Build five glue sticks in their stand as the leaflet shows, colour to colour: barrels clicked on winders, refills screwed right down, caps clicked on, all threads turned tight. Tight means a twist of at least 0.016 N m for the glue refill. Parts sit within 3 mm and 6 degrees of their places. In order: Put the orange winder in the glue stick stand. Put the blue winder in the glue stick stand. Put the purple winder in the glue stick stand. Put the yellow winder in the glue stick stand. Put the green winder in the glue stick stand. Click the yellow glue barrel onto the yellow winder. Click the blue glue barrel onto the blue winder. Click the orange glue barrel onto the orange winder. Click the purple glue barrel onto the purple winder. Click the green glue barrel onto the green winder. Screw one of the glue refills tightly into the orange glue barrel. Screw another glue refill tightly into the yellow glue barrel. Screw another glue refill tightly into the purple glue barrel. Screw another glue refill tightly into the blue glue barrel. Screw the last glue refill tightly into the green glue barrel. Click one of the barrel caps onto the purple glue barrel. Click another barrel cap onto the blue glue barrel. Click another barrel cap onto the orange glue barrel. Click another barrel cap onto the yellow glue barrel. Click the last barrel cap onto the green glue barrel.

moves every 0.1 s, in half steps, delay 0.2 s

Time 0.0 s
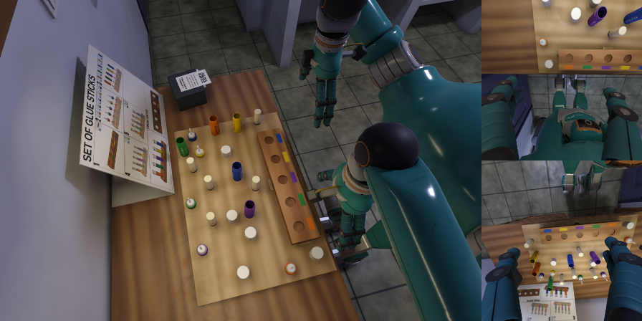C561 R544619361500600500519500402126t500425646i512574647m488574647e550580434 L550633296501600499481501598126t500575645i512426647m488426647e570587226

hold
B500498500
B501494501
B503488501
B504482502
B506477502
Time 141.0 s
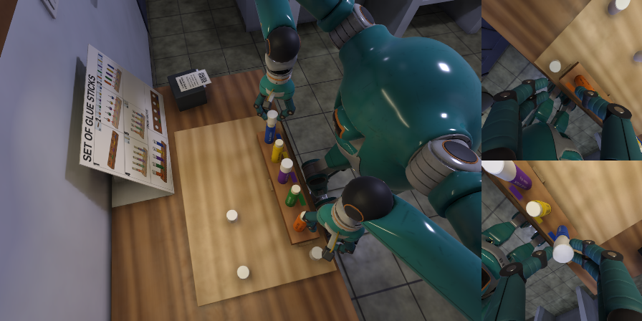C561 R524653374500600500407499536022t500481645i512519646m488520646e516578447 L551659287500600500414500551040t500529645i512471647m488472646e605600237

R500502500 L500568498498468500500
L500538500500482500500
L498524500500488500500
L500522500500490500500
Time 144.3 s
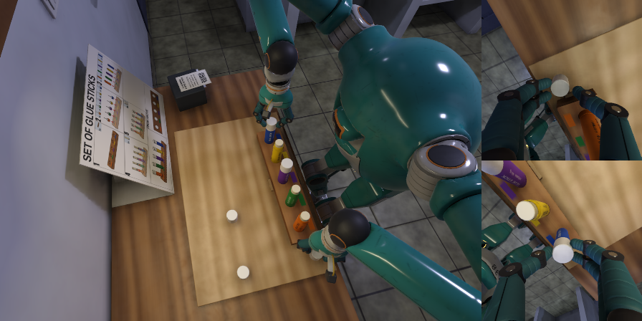C561 R524660374499600501407499536025t500478645i512521646m488521646e514581445 L552681284500600500402500520030t500525645i512477647m488477646e607605236

Rm500505500 L500520500t500499500i500502499m500501500
Ri500504500 L500514500t500491497i500507497m500507498
Lt500484494i500512496m500512496
Lt500480492i500514495m500514495
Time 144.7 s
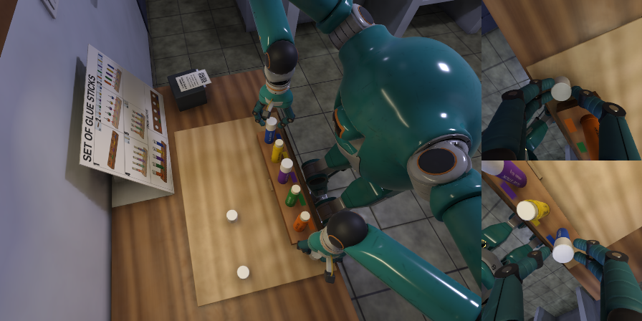C561 R524660374499600501407499536037t500472646i512527647m488527647e514581445 L552685285500600501402500520025t500523646i512482647m488480647e606607236

Lt500481493
Lm500514495
hold
R500488500500492500500 L500490500
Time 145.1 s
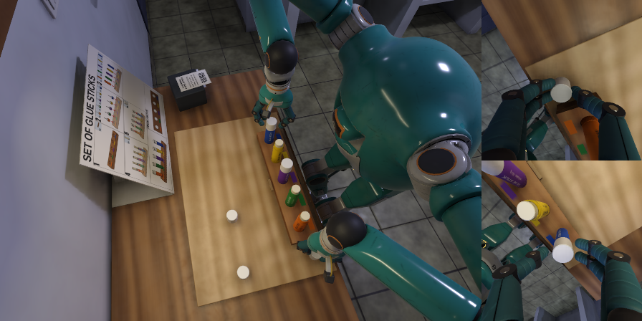C561 R524660374499600501407499536040t500471645i512528647m488528647e514581445 L552685285500600501402500520022t500521645i512483646m488481646e606608236

R498460496500472500500 L500464500
R487450475500448500500e504490488 L500432502
R467480433500424500500e484508443 L498404506
R452516400500408500500e466534407 L493392514500500500500
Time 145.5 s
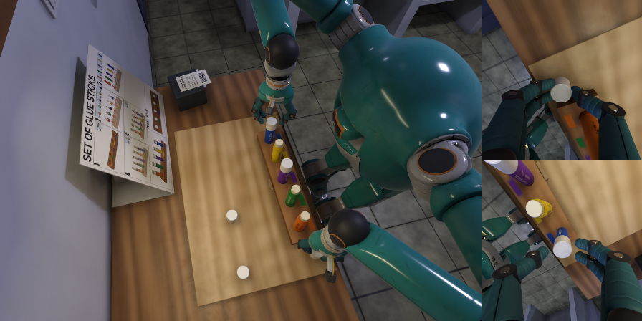C561 R523654373499600501402499522040t500471645i512528647m488528647e514580445 L552680285500600501402500520022t500521645i512482646m488481646e607606236

R447536388500402498500e464552397 L481392527
R447540386498400498500e472560395 L472404545
R445542386498400500500e482564395 L461432568
R445542388496402502500e494560396 L459468570
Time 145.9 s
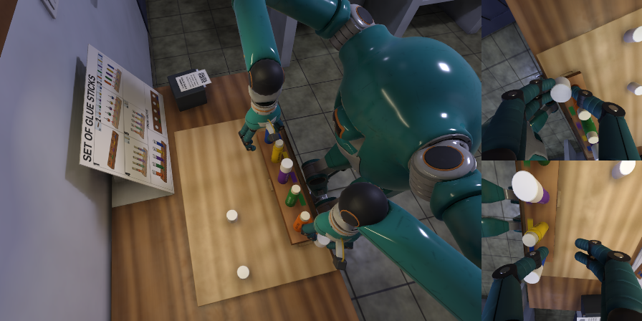C561 R513657351500600501411501454040t500471645i512528647m488528646e509586428 L549657289500600500402500520022t500521645i512482646m488481646e605603237

R448540390496402502500 L470502549
R450540394496404502500 L485520527
R454546402498408502500 L494516512
R458550412498412502500
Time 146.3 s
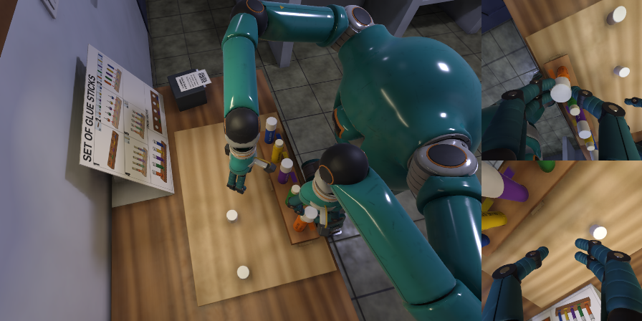C561 R502666328501600501465501406040t500471645i512528647m488528646e507600405 L542652301500600500402500520022t500521645i512482646m488481646e583608239

R469548437496426502500 L500502500
R480544463498444502500
R489526482498470502500
R498510494498490502500
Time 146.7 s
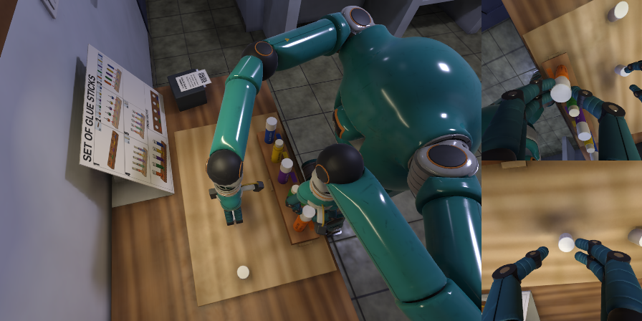C561 R494676311501600500524500403040t500471645i512528647m488528646e513614385 L542653302500600500402500520022t500521645i512482646m488481646e581609239

R498500500
hold
hold
hold
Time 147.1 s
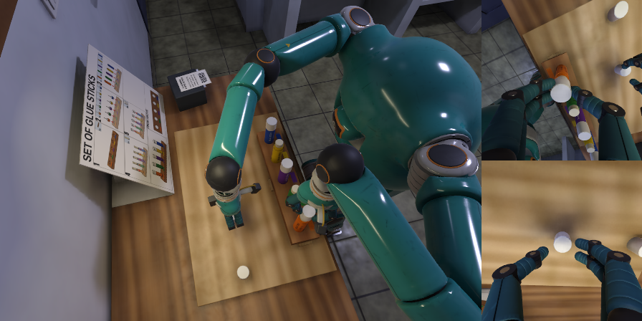C561 R493679310500600500533500406040t500471645i512528647m488528646e515617382 L542653302500600500402500520022t500521645i512482646m488481646e581609239

L498500500
L496504500
L498514500
L500522498
L500524498
L500526500
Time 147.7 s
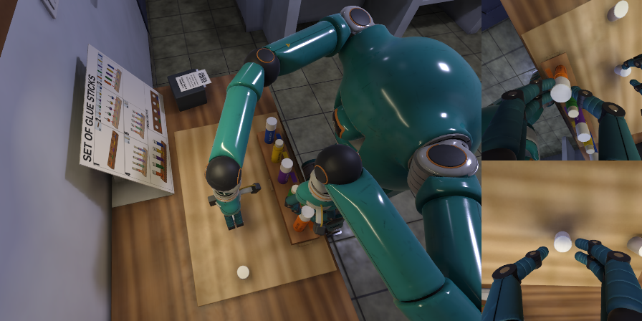C561 R493679310500600500533500405040t500471645i512528647m488528646e514616382 L542655302500600500402500520022t500521645i512482646m488481646e581609239

L500528500
L500528500
L500520500
L500514500
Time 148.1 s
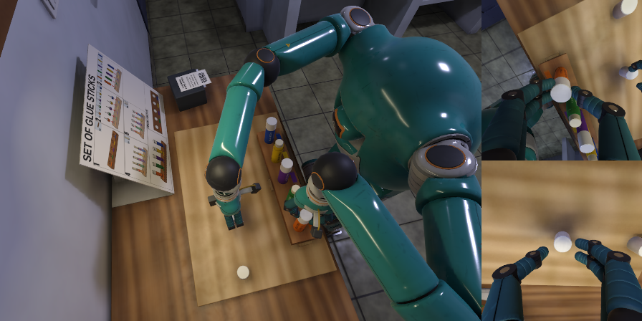C561 R493679310500600500533500405040t500471645i512528647m488528646e514616382 L542660302500600500402500520022t500521645i512482646m488481646e581611239

L500506498500500498500
L500500498
L500500500
Li500514495
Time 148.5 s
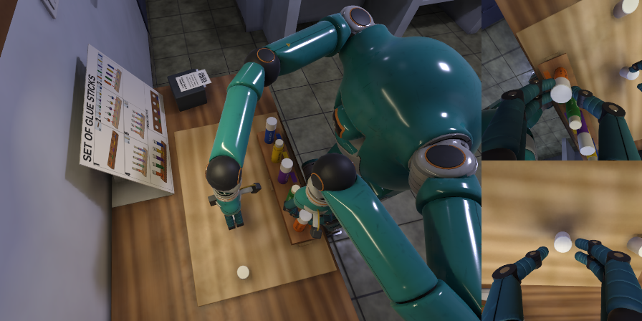C561 R494679310500600500533500405040t500471645i512528647m488528646e514617382 L542661302500600500402500520021t500521645i512483646m488481646e581612239

hold
hold
R502514500t500505500i500495500m500495500 L500500500t500491497i500507498m500507498
R504528502 Lt500499500i500501500m500501500
R504532502t500505500i500495500 L500500500t500501500i500499500m500499500
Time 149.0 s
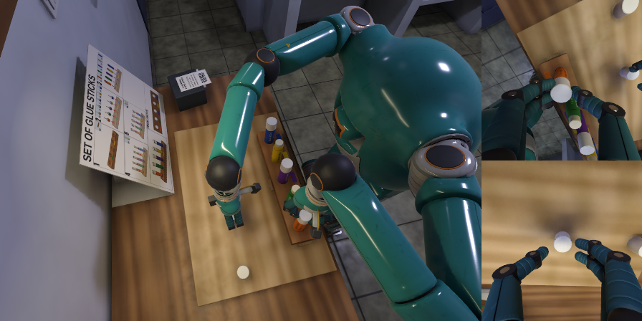C561 R493679310500600500533500405040t500471645i512528647m488528646e514617382 L542661302500600500402500520022t500521645i512483646m488481646e581612239

R500526500t500505500i500495500m500495500 Lt500502500i500497500m500497500
R500514500t500505500i500495500m500495500 Lt500503500i500496500m500496500
R500504500t500505500i500495500m500495500 Lt500507500i500491500m500493500
Rt500499500i500499500m500499500 Li500491500m500493500
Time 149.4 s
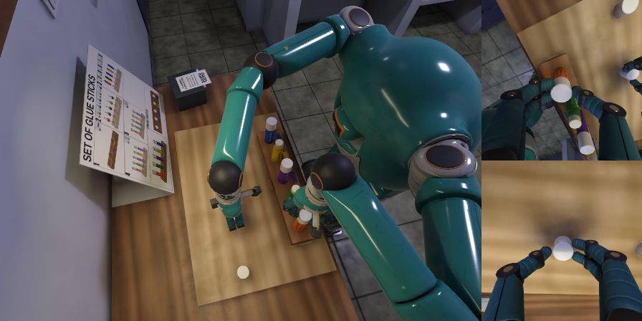C561 R494684310500600500533500406029t500476645i512523647m488523646e514620383 L542660302500600500402500520026t500523645i512481646m488479646e581611239

Rt500507497i500495498m500495498 Lt500504500i500494500m500495500
Rt500514494i500490496m500490496
Rt500521492i500486495m500486495
R502496502 L500494500
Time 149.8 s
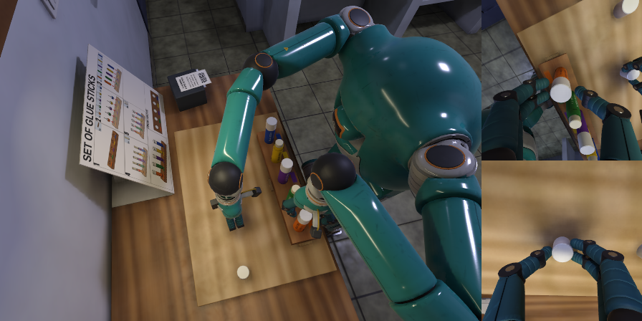C561 R494685310500600500533500406026t500478646i512521647m488520647e514620383 L542661302500600500402500520040t500529645i512472646m488472646e581611239

R506468508t500518493 L500466500
R513436517i500486495 L496440496
R530426543 L471450479
R547430566 L446478460
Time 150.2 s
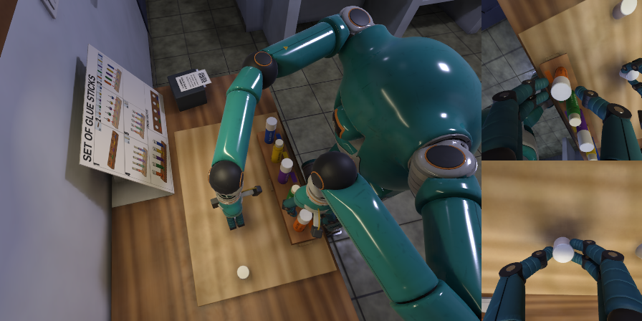C561 R495680311500600500533500405022t500481645i512520646m488520646e512616386 L541656302500600500402500520040t500529645i512472646m488472646e581609239

R557434582 L430516447
R566438591e476448591 L421552437
R570440597e484448593 L415572433
R570442599e491456584 L415576435
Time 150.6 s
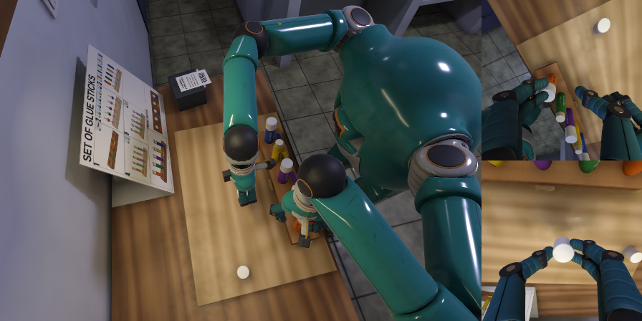C561 R504667324500600499533499405022t500481645i512520646m488519646e507608399 L531652294501600501402501520040t500529645i512472646m488472646e579611239

R570446599e497460584 L417578437
R568450595e505460576 L421576439
R553474574 L438562450
R534506549 L455548466
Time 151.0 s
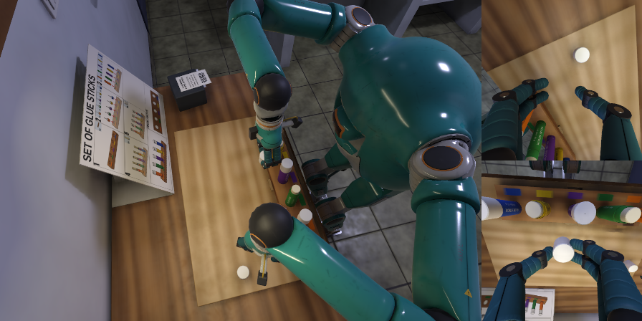C561 R521653347499600499533499405022t500481645i512520646m488519646e505595424 L511670279502600501402501520040t500529645i512472646m488472646e573621241

R519516525 L473530481
R506510508 L490512492
R502504500502500500500 L500502498498500502500
hold
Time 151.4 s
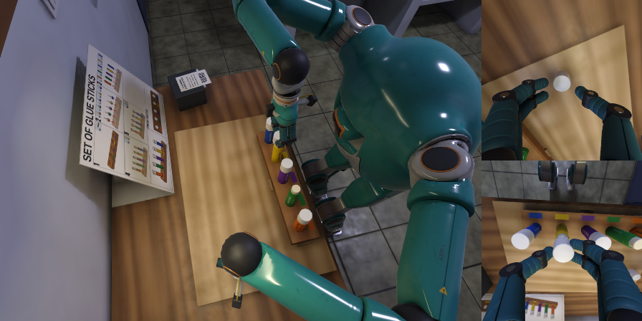C561 R527653356500600499533499405022t500481645i512520646m488519646e505595429 L503679273501600501402501520040t500529645i512472646m488472646e570625242

R500500500
hold
hold
R502500500498500498500
R502502500496500496500
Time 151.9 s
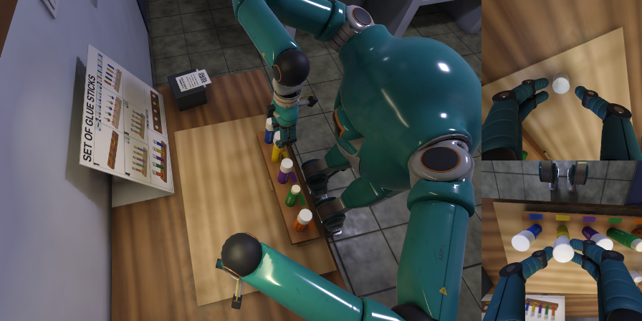C561 R528653356500600500532500405022t500481645i512520646m488519646e505595429 L503679273500600500402500520040t500529645i512472646m488472646e571625242

R502514500
R502522500
R502526500
R500526500
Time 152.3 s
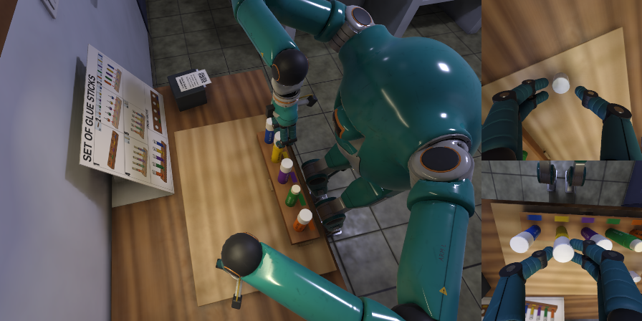C561 R528654356502600498533498405022t500481645i512520646m488519646e504596430 L503679273500600500402500520040t500529645i512472646m488472646e571625242

R500528500
R500528500498500500500
R500518500
hold
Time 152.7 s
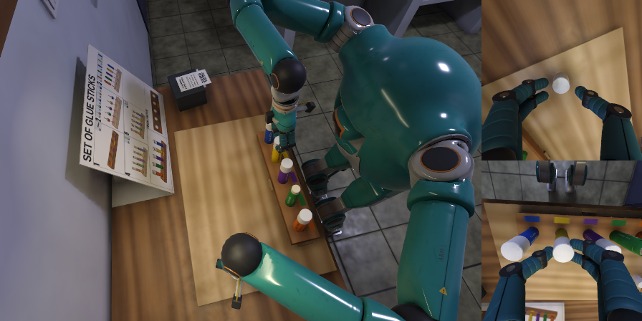C561 R528660356501600498533497405022t500481644i512520646m488519646e503600429 L503679273500600500402500520040t500529645i512472646m488472646e571625242

R498506502
R498498502
hold
R500500500
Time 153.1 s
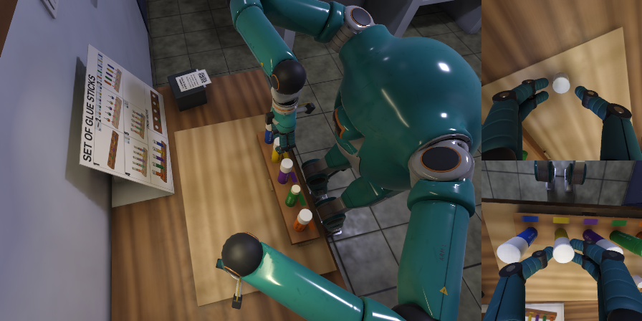C561 R528660356502600497533497406022t500481644i512520646m488519646e503600430 L503679273500600500402500520040t500529645i512472646m488472646e571625242

hold
hold
R500500500t500512496i500489497m500489497 L498514502t500496500i500504500m500504500
R500498500t500504499i500496499m500496499 L498528502t500495500m500505500
Rt500499500i500501500m500501500 L500532502t500495500i500504500
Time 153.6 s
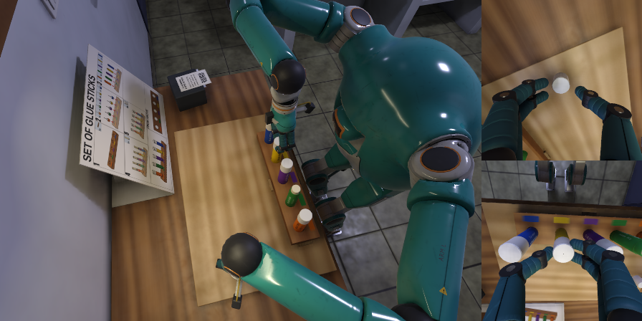C561 R528660356502600497533497405022t500481644i512520646m488519646e503600430 L503680273500600500402500520040t500529645i512472646m488472646e571625242

Rt500498500i500502500m500502500 L500524500t500495500i500504500m500505500
Rt500497500i500503500m500504500 L500514500t500495500i500504500m500505500
Rt500497500i500504500m500504500 Lt500495500i500504500m500505500
Lt500495500i500504500m500505500
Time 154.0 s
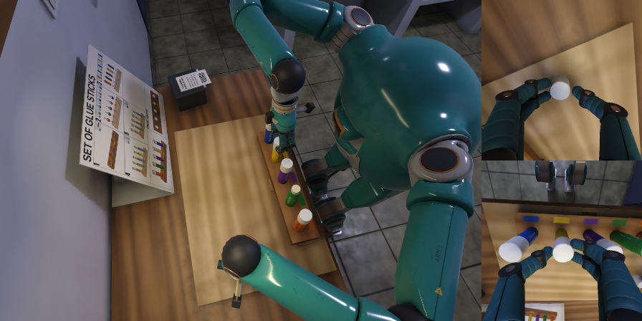C561 R528660356502600497533497405025t500479645i512522646m488521646e503600430 L502685273500600500402500520030t500524645i512476646m488477646e570627242

Rt500498500i500502500 Lt500497499i500501500m500502499
Rt500497500i500501500m500502500 Lt500490496i500507498m500507497
Ri500501500 Lt500483493i500512496m500513495
Lt500481492i500514495m500515495
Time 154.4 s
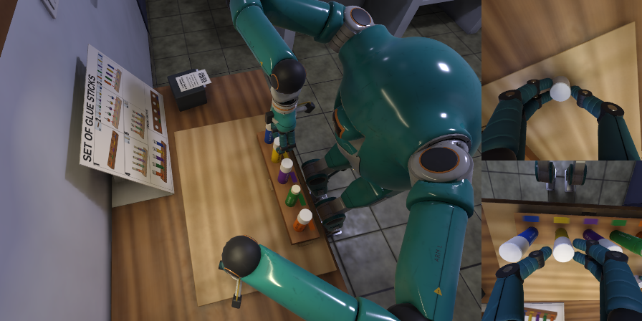C561 R528660356502600497533497405032t500476645i512525646m488525646e503600430 L502686273500600500402500520025t500521646i512478647m488479647e571627242

Rt500499500 Li500515495
R500482502t500491500i500509500m500508500 L502486502m500515495
R498450506t500488500i500512500m500512500 L506460508
R493436534e515464535 L517434523
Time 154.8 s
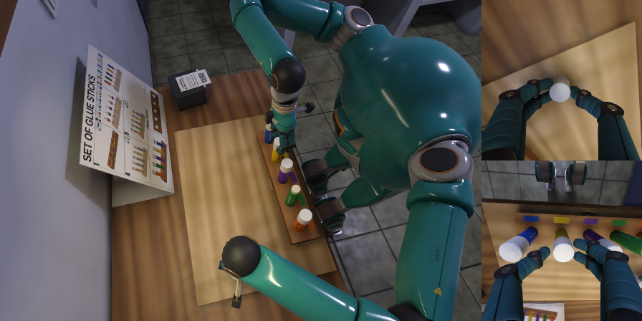C561 R528660356502600497533497405036t500473645i512526646m488526646e503599430 L503686273500600500402500520022t500519645i512479646m488480646e571627242

R485446583502500502500e517474585 L530420545
R479460617e525488619 L545422564
R475470627502500502500e535496633 L555434576
R475474625504500502500e545502628 L559446582
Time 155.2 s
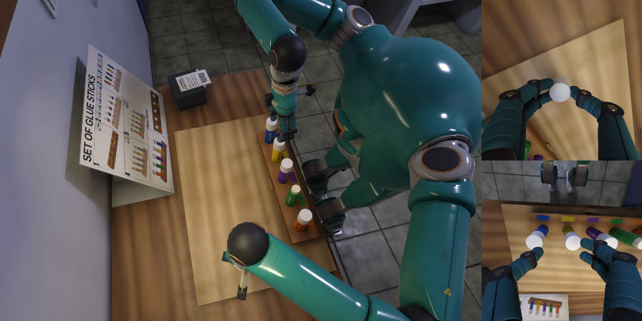C561 R527649365501600498532497405057t500462645i512537646m488537646e506594439 L506673278500600500402500520022t500519645i512479646m488480646e571622241

R477478623e557508622 L562452586
R480484605504500500500 L562456588502500498500e479476513
R485492579 L564458589e471472519
R492498546 L562462588
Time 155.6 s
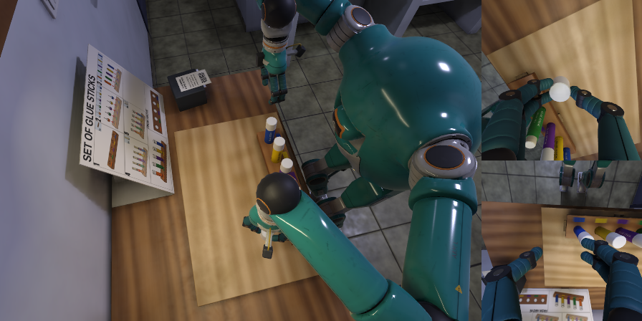C561 R521642393500600498532498405059t500461645i512537646m488538646e516594468 L519660295499600500402499520022t500519645i512479646m488480646e570617242

R497500518 L559470584
L551486570
L534506547
L517514525
